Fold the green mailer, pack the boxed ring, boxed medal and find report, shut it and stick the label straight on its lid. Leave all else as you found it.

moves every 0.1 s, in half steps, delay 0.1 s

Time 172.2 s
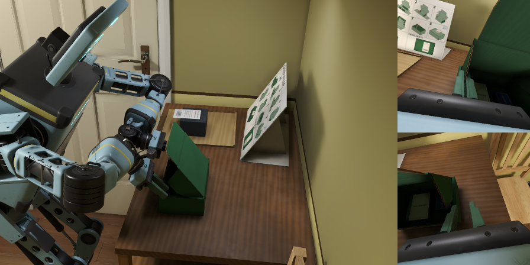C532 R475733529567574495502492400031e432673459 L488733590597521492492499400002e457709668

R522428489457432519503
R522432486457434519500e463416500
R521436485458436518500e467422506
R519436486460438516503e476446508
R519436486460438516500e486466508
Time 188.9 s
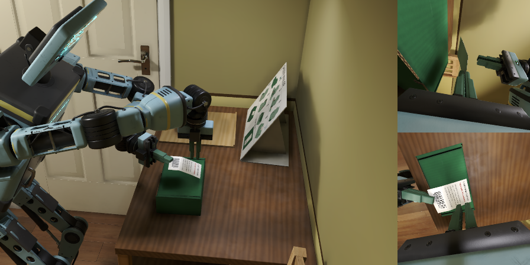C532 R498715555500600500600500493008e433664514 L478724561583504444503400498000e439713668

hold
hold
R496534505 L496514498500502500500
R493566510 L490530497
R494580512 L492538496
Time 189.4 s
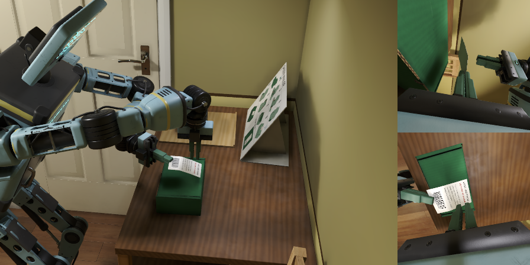C532 R497718555500600500600500493008e433665513 L477725561582504444503400498000e439713668

R495576511 L496536498
R495576506e503528498 L497536500
R497570502e502526499 L498536501
R498554501 L497522500
R500538500
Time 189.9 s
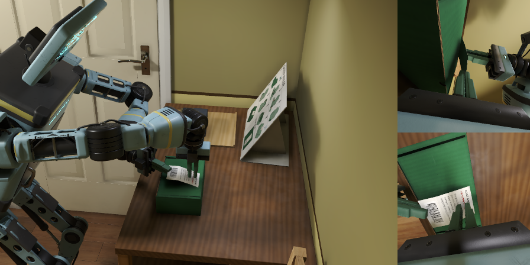C532 R496739557500600500600500493008e435675512 L476735561582504443503400498000e436719668

R500522500 L500502500
L500500500500500500510
hold
hold
hold
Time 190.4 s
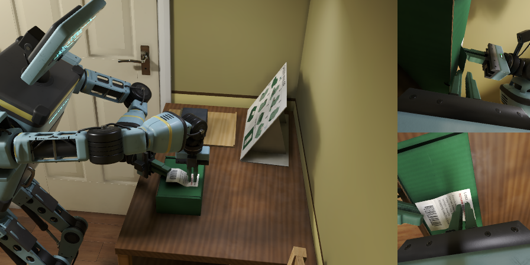C532 R496742557500600500600500493008e435677512 L476736561582504443503400498010e436720667

L500500503
L487500512
L472500523e494500522
L461498528e491500526
R502514499 L462496530500502500510e487502529
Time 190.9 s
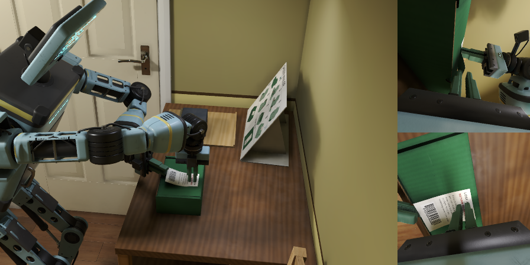C532 R496742557500600500600500493008e435677512 L472736563582504443503400498010e435720670

R502500499 L455496537500504500500e479500540
R494486499 L452496547500506500516e474492553
R467484502 L465494550499510498500e469480564
R439492504 L476496549499516498516e465470572
R452516502 L483500549500518500500e462464574
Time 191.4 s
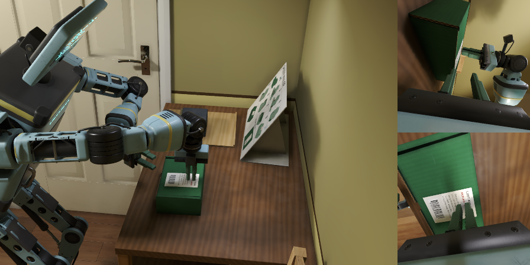C532 R493740558500600500600500493008e434674509 L461735575579504439503400498035e429718683

R481530501 L488502545500518500500
R496524501 L495502528500512500500
hold
hold
R497514500
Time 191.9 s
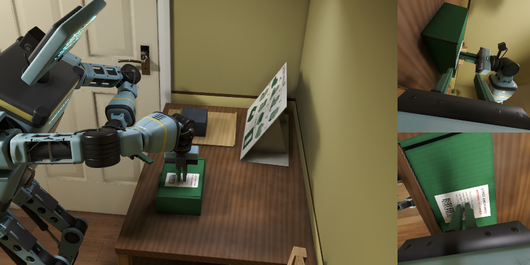C532 R487743558501600500600499493008e434674504 L458735584571504430502400497050e422711696

R497500500
R493484500
R465482503
R441492503e489472464
R452516502500500500500
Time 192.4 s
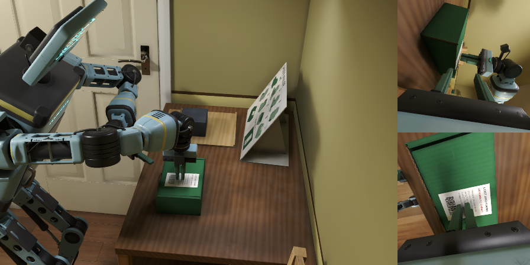C532 R483740558500600500600500493008e433672502 L458735584571504430502400497050e422711696

R481532501
R496528501
hold
hold
hold
hold
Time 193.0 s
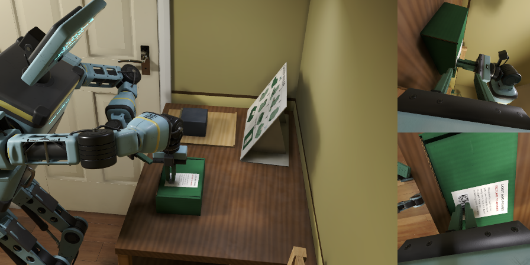C532 R477743559501600500600499493008e432671498 L458735584571503430502400497050e422711696

hold
hold
hold
L503502500
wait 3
R500488500 L505498524500504500507
R502458499500500503518 L507494547500508500515
R509438489 L506490557500510500500
R515440477500500500529e493472490 L505490555500510500507
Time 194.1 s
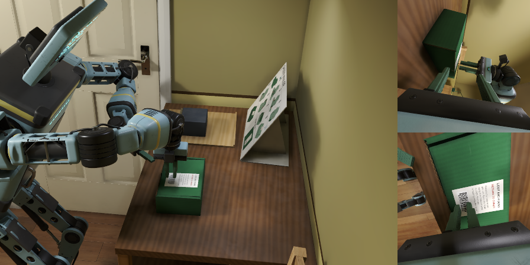C532 R477737558500600500600500493022e432669498 L459734590569503427502400497065e417708701

R521446470e490468490 L506492553498508501500
R521448470500500500522e490472490 L509492553498508501508
R519446469 L507492554500510500500
R521444470500500500522 L505494551500510500500
R521446470 L503498532
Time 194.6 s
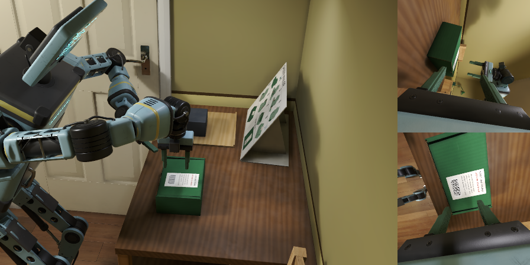C532 R482722550500600500600500493069e430662495 L461732605562503422502400497080e403700713

R517452473
R512470482
hold
hold
hold
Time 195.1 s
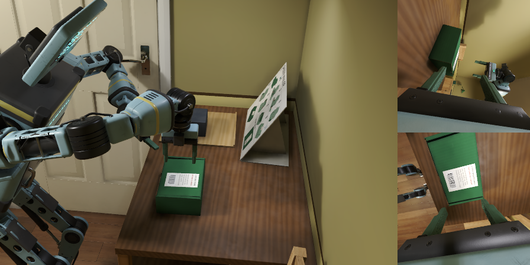C532 R485713546500600500600500493080e428659494 L461732607561503421502400497080e399698715

hold
hold
hold
L499500498
hold
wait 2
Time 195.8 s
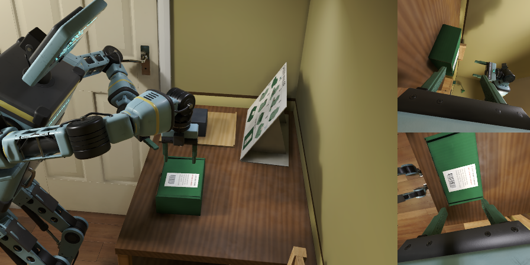C532 R485713546500600500600500493080e428659494 L461732607561503421502400498080e400698715

hold
hold
hold
hold
hold
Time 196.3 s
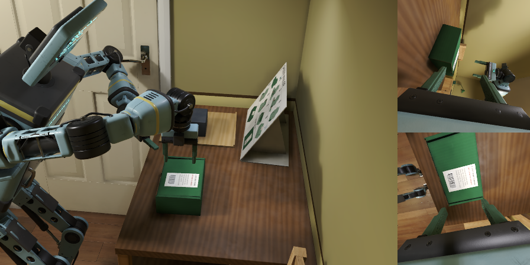C532 R485713546500600500600500493080e428659494 L461732607561503421502400498080e400698715

hold
hold
hold
hold
hold
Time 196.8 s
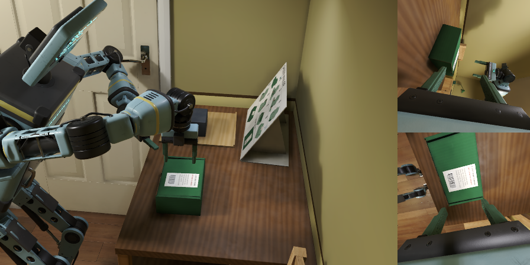C532 R485713546500600500600500493080e428659494 L461732607561503421502400498080e400698715

done
